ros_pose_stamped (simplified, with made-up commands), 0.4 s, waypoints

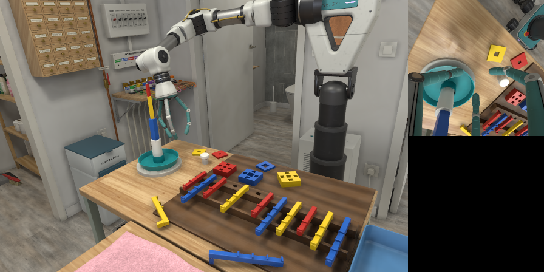R 433 -453 947, 5 25 -97, -12 96 24, 60, tips 0 -36 199, 32 18 199, -32 18 199. Base. Camera 1140 267 1339, -71 -59 -38, -61 79 -7
pose: {position: {x: 0.4326, y: -0.4527, z: 0.9473}, orientation: {x: -0.057, y: 0.990, z: 0.125, w: 0.034}}
gripper: {position: 0.0598}
thumb: {thumb_x: 0.0000, thumb_y: -0.0358, thumb_z: 0.1990}
index: {index_x: 0.0316, index_y: 0.0182, index_z: 0.1993}
middle: {middle_x: -0.0319, middle_y: 0.0182, middle_z: 0.1994}
base: {forward: 0.0000, left: 0.0000, turn_left: 0.000}

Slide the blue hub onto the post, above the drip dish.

pose: {position: {x: 0.4274, y: -0.3244, z: 0.9311}, orientation: {x: -0.340, y: 0.934, z: 0.097, w: 0.047}}
gripper: {position: 0.0596}
thumb: {thumb_x: 0.0000, thumb_y: -0.0358, thumb_z: 0.1989}
index: {index_x: 0.0314, index_y: 0.0180, index_z: 0.1992}
middle: {middle_x: -0.0317, middle_y: 0.0180, middle_z: 0.1993}
base: {forward: 0.0002, left: -0.0008, turn_left: 0.000}
